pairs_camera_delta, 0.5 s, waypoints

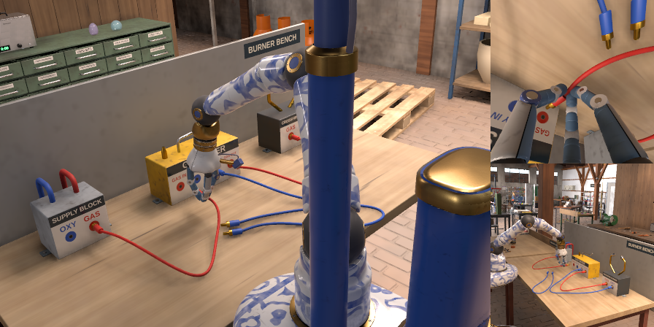R -116 85 1378, -8 86 50, -64 34 -69, 3, tips 0 -18 148, 5 2 149, -5 2 149. Base. Camera 743, -6 -89 -44

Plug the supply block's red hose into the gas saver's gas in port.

position x=-21 y=-3 z=+25 rotation rx=+0.9 ry=-4.9 rz=-2.2 grip=+1 thumb thumb_x=+0 thumb_y=+9 thumb_z=-4 index index_x=-14 index_y=-6 index_z=-8 middle middle_x=+13 middle_y=-6 middle_z=-8 | base forward=+0 left=+0 turn_left=+0.0
